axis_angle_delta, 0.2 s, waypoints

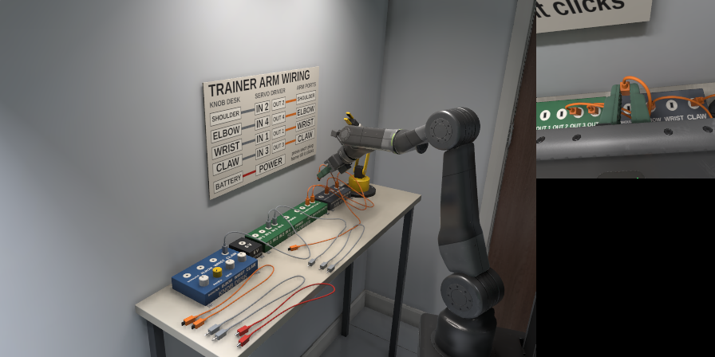R 557 -380 946, 68 -22 -70, -32 -95 -1, 11. Base. Camera 247 1079 1463, 32 -89 -34, -94 -33 -1

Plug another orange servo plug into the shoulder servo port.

position: 0.6 -0.2 -3.8; rotation: 0.72 0.19 -0.67 3.5; gripper: 0.0
base: -0.1 0.0 0.0
